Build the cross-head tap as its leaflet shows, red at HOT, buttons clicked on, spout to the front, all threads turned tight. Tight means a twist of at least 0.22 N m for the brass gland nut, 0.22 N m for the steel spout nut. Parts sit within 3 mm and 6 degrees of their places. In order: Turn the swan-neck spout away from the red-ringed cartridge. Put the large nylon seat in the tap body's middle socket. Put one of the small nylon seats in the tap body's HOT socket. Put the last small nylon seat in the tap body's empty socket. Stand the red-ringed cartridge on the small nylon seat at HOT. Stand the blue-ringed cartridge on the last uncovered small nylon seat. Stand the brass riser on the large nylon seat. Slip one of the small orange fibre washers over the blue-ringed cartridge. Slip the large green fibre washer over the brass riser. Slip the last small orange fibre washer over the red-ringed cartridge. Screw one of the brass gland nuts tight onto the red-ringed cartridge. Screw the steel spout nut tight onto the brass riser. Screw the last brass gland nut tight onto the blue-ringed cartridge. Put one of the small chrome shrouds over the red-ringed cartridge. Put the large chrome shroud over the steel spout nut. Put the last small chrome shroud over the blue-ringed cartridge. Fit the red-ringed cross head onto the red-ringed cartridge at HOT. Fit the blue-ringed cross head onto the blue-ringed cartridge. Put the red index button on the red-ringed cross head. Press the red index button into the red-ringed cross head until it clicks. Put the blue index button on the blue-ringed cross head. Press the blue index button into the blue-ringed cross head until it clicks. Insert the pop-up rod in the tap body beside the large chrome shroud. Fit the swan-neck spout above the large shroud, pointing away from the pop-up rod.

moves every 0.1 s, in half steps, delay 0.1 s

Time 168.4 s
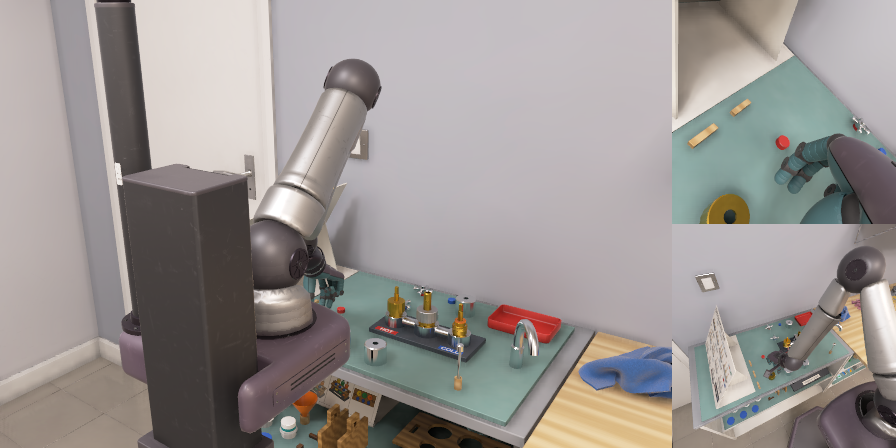C519 R487663580500600499537501593054t515512624i524581625m506581625r490540566l478539560e507531530

R463512502503450501500e530522501
R480506501e520514499
R494502501501488502500
hold
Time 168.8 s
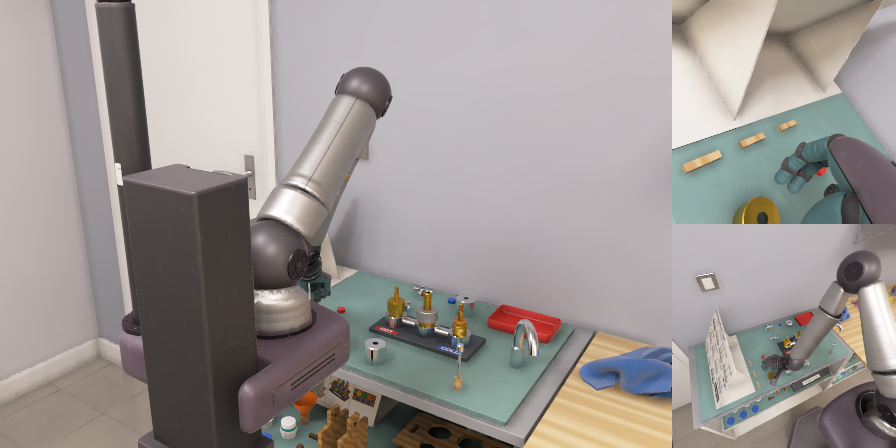C519 R481665581501600500511500599054t515512624i524581625m506581625r490540566l478539560e512534531

hold
R501498497500500500500
hold
hold
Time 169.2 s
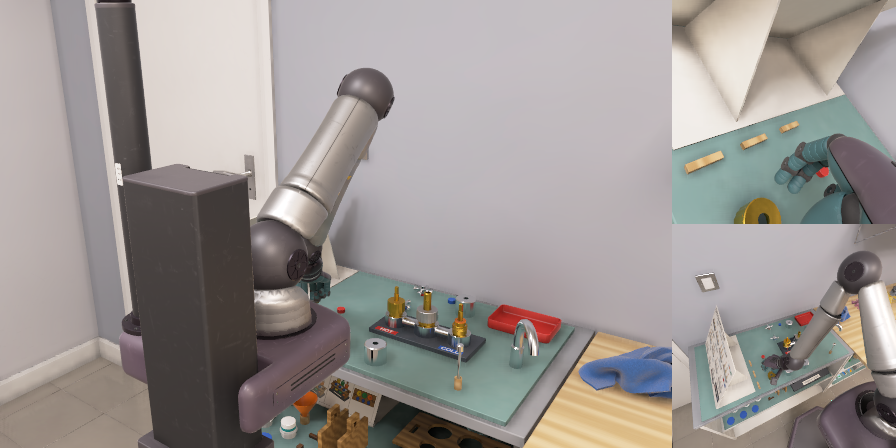C519 R481666581500600500510500600054t515512624i524581625m506581625r490540566l478539560e513535530

R499516498
R500532500t500506500i500495500m500495500
R500546500
R500544500i500495500m500495500
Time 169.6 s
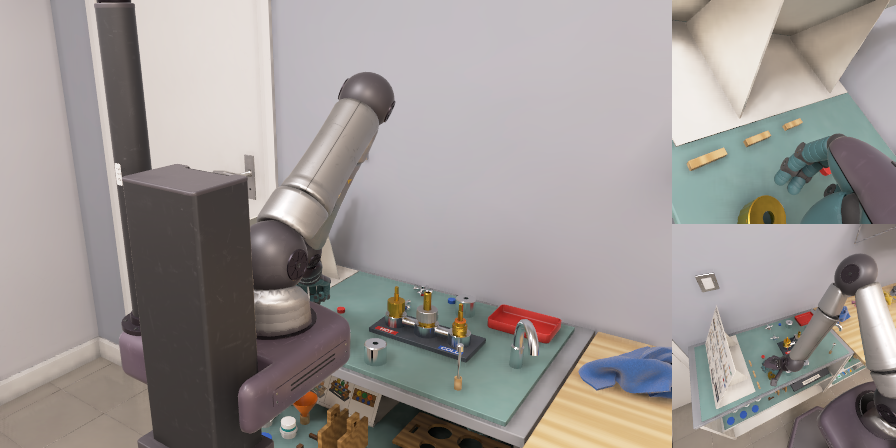C519 R481669581500600499510500600048t515515624i524578625m506578625r490540566l478539560e513537532

R501532497t500504500i500495500m500495500
Rt500504500i500495500m500495500
R501506497i500495500m500495500
Rt500499500i500496500m500495500
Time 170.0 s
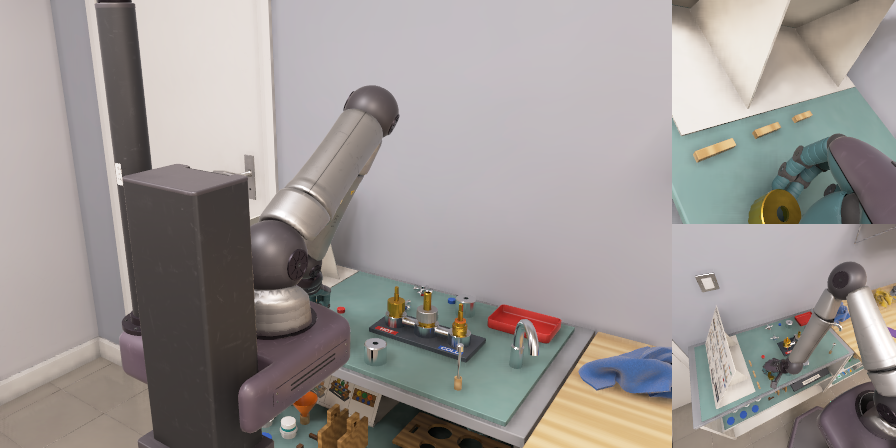C519 R481674581500600500509500600038t515519624i524572625m506572625r490540566l478539560e516543535

Rt500501500i499500500m500499500
Rt501509499i499498500m500498499r500500498l501500499
Rt501516497i499495499m500495498r500500497l501500497
Rt501518496i500492498m500493497r500500497
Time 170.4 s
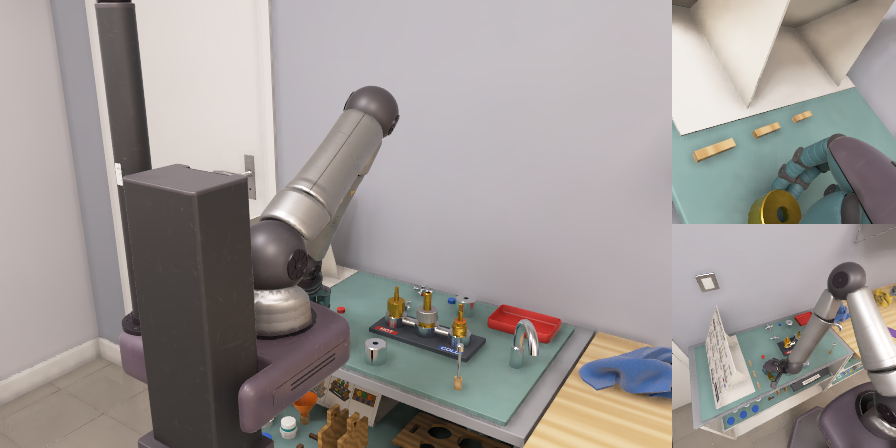C519 R481674581500600500510500600036t515520624i523571625m506571625r490540565l479539559e516543536

Rr500500497l501500497
Rt501517496i499491498m499491498r500500497
R501496497r500500497l500500498
R501492497r500500497l500500498
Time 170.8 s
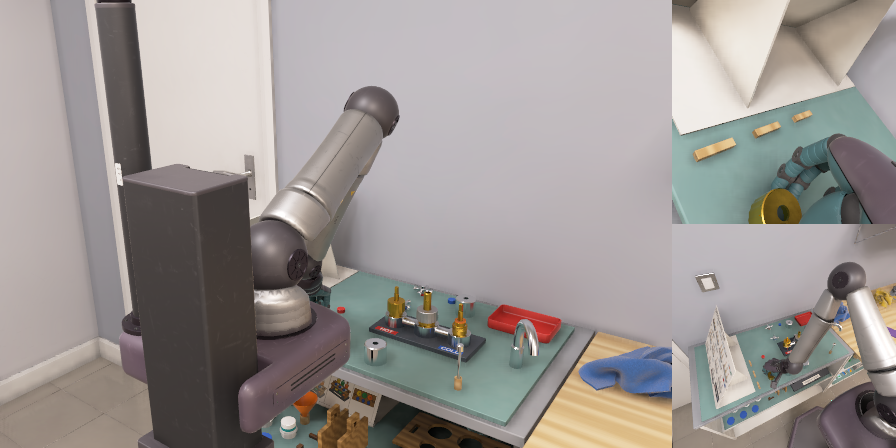C519 R481674581500600500510500600035t515521624i524570625m506571625r490540562l479539555e516543536

R503476496500498500500
R507454496500496500500r500501497l500501498
R528434493500480500500
R559426484501456502500
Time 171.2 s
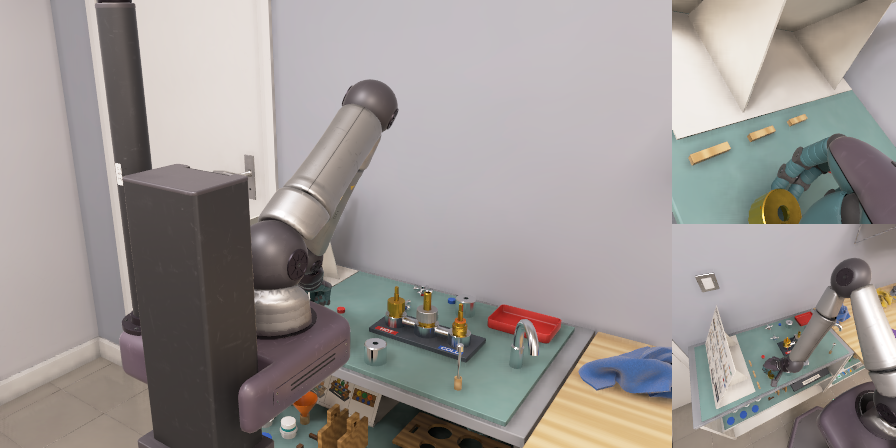C519 R481670581500600500508500600035t515521624i524571625m506571625r490540558l479540553e515540534

R591428478501434502500r500501499l500501499
R614438469501422502500
R625446468500416500500
R632450465499412498500t500517496r499501499l500501499
